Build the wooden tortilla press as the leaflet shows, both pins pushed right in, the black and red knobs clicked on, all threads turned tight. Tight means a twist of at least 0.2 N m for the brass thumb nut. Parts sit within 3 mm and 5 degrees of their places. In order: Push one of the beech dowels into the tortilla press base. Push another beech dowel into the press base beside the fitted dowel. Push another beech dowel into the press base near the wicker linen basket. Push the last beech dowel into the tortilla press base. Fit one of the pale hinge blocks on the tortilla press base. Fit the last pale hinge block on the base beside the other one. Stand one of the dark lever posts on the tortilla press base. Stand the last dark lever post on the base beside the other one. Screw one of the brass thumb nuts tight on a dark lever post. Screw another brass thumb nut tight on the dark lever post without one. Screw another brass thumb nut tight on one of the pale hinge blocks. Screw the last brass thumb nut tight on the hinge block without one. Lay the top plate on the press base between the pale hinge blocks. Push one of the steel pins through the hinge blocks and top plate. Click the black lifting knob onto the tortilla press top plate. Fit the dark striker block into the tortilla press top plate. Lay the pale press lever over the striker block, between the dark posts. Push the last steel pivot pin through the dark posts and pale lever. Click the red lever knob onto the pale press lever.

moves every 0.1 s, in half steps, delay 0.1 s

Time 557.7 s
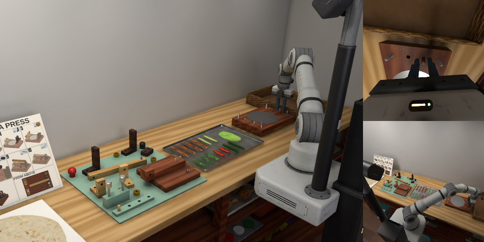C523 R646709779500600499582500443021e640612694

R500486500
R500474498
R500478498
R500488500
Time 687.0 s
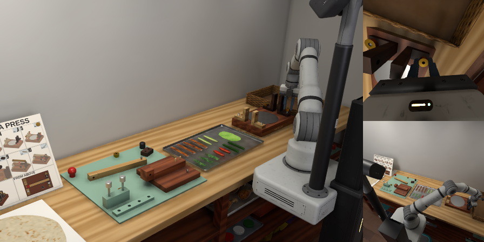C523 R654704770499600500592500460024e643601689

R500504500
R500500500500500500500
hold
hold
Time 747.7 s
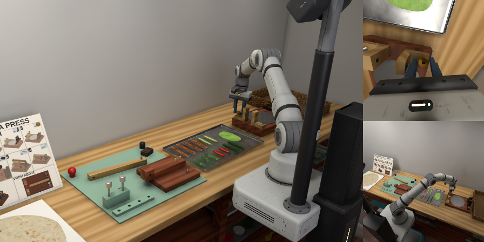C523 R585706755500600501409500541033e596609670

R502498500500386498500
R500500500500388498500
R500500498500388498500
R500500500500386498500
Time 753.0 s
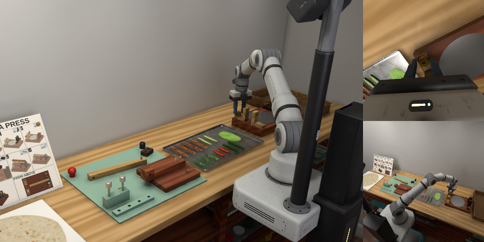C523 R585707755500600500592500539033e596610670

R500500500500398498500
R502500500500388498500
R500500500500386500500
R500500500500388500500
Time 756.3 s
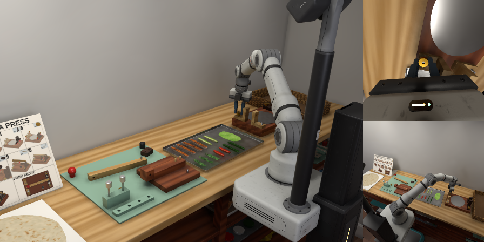C523 R585707755500600500585500447025e596610671

R500500500500610502500
R500500500500614502500
R500500500502614502500
R500500500502612502500
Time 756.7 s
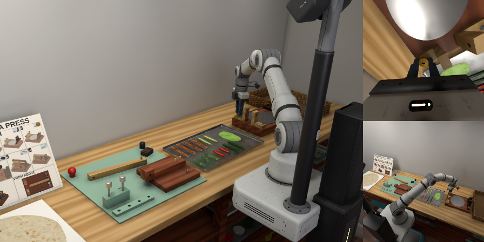C523 R585707755500600500519500402025e596610671

R500500500500612502500
R500500500500614502500
R500500500500614500500
R500500500500612500500
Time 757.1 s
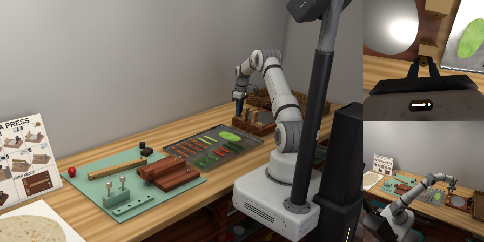C523 R585707755500600500439500421025e597610671

R500500500502612502500
R500500500502614502500
R500500500500614502500
R500500500500612502500
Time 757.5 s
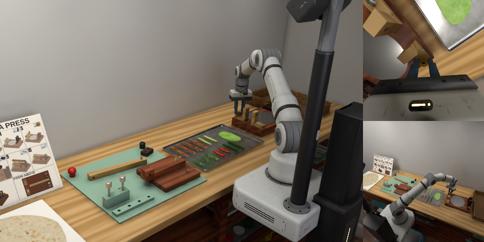C523 R585707755500600501400500493025e597609670

R500500500500612502500
R500500500500614502500
R500500500500614502500
R500500500502612502500
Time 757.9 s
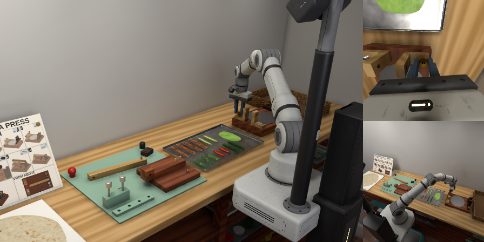C523 R585707755501600500429500570025e596610671

R500500500502612502500
R500500500502614502500
R500500500502614502500
R500500500502612502500
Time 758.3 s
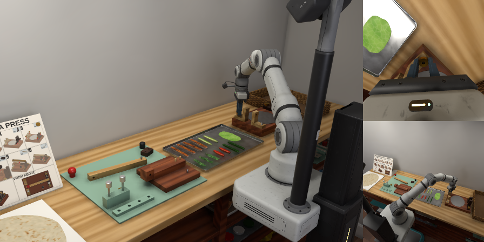C523 R585707755501600500506500600025e596610671

R500500500502612502500
R500500500502614502500
R500500500502614500500
R500500500502588500500
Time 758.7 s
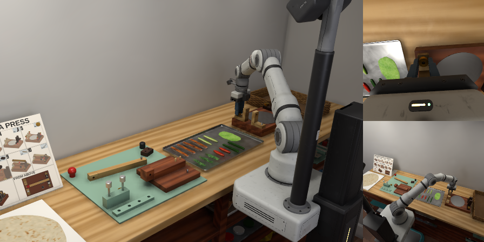C523 R585707755500600500578500562025e597610671

R500500500502542500500
hold
hold
R500500500500500500510
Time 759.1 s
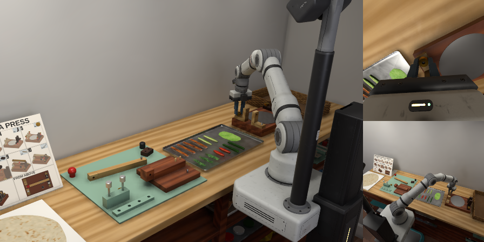C523 R585707755500600500593500537025e596610670

R500500500500500500508
hold
hold
R500500500500492500500
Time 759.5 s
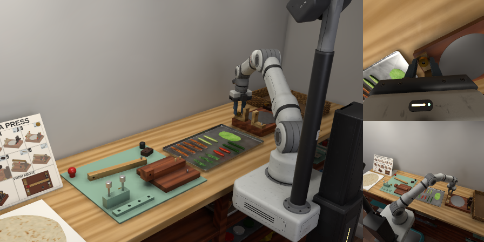C523 R585707755500600500593500537033e596610671

R500500500500452500500
R500500500500410498500
R502498498500392498500
R500498498500388500500
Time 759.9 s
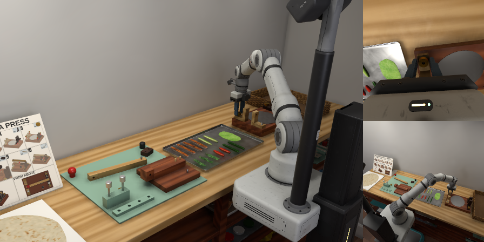C523 R585707755500600500568499573033e596610671

R500500500500388500500
R500500500500388498500
R500500500500386498500
R500500500500386500500
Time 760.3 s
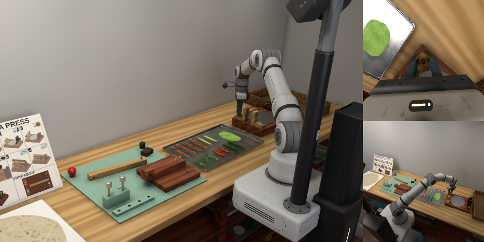C523 R585707755500600501490499600033e596610670

R502500500500388500500
R502500500500388498500
R500498498500388498500
R498500498498388498500
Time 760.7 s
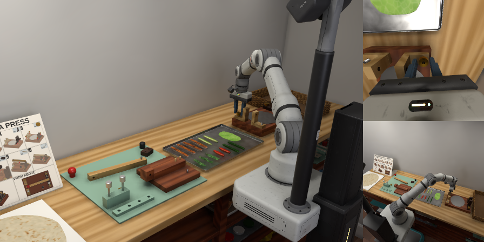C523 R585707755500600501419499559033e597609670

R500500500498386498500
R500500500500386500500
R500498500500388500500
R500498500500388498500
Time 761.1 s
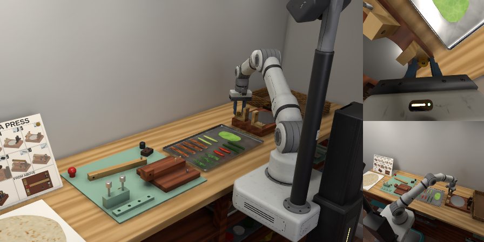C523 R585707755500600500402500478033e597610671

R500500500500386498500
R500500500500386500500
R502498500500388500500
R502498500500388498500
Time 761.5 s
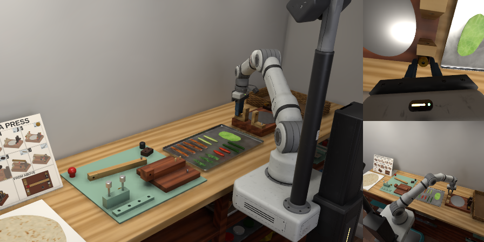C523 R585707755500600500452500412033e597610671

R500500500500388498500
R498500500500388500500
R500500500500386500500
R502500500500386500500
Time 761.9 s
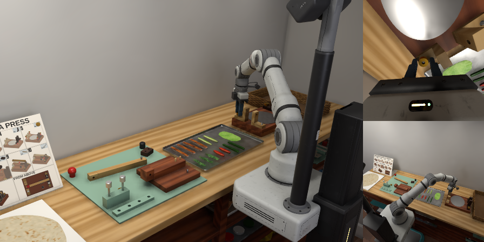C523 R585707755500600500533500406033e596610671

R500500500500388498500
R500500500500396498467
R500498500500434500500
hold
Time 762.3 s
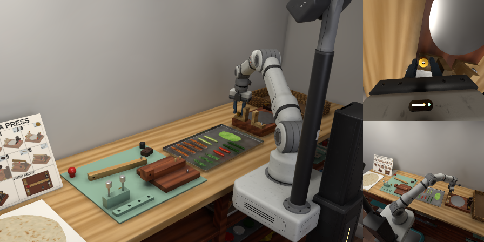C523 R585707755501600500590500456029e596610671

R500498500502496500500
R500498500502508500500
R500498500500548502500
R500498500500590502500
